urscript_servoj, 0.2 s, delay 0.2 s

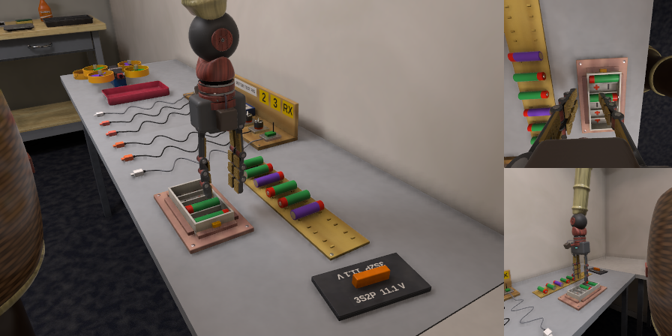R joints 17 37 39 93 1 12 86, 492 -136 74, -2 1 -100, -97 22 2, 46. Torso joints 404. Camera 96 -689 463, 58 67 -47, 75 -66 -3
servoj([0.2907, 0.6441, 0.6730, 1.6267, 0.0118, 0.2134, 1.4928])
rq_move(165)
set_torso([0.404])

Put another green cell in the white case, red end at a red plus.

servoj([0.3342, 0.7851, 0.5643, 1.4099, 0.0008, 0.3857, 1.4603])
rq_move(94)
